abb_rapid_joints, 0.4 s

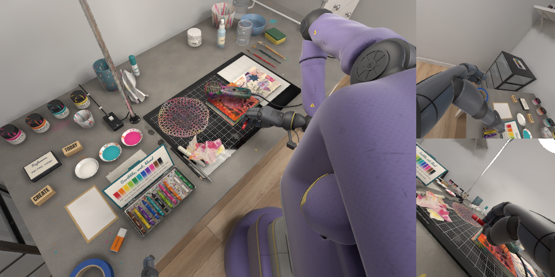R joints 26 78 -109 136 -57 -102 134, 242 -393 74, 52 -22 -82, 72 -39 57, 2, tips 20 52 96, 26 70 108, 7 70 108. L joints 32 -6 -21 131 -11 -101 97, 514 95 329, 59 -67 -45, -62 -73 28, 83, tips 17 11 104, 26 -92 107, 7 -92 107. Torso joints 343. Camera 405 68 713, -1 -53 -85, -100 -1 2
T_ROB_R: MoveAbsJ [25.9,78.1,-109.2,135.7,-56.7,-102.3,134.1], vmax, fine, tool0;
T_ROB_R: g_MoveTo 1.9;
T_ROB_R: Set_thumb [20.2,52.0,95.9];
T_ROB_R: Set_index [26.3,69.5,107.6];
T_ROB_R: Set_middle [7.2,69.5,107.6];
T_ROB_L: MoveAbsJ [31.7,-5.9,-21.2,131.4,-10.8,-100.9,96.6], vmax, fine, tool0;
T_ROB_L: g_MoveTo 82.6;
T_ROB_L: Set_thumb [16.8,10.8,104.2];
T_ROB_L: Set_index [26.3,-91.8,106.6];
T_ROB_L: Set_middle [7.2,-91.8,106.6];
Set_torso [343.1];

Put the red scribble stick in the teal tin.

T_ROB_R: MoveAbsJ [33.1,75.9,-110.7,132.9,-64.9,-93.3,125.9], vmax, fine, tool0;
T_ROB_R: g_MoveTo 0.0;
T_ROB_R: Set_thumb [19.7,54.9,93.5];
T_ROB_R: Set_index [26.3,66.6,106.9];
T_ROB_R: Set_middle [7.2,66.6,106.9];
T_ROB_L: MoveAbsJ [31.5,-5.9,-21.2,131.3,-10.7,-100.8,96.6], vmax, fine, tool0;
Set_torso [343.9];
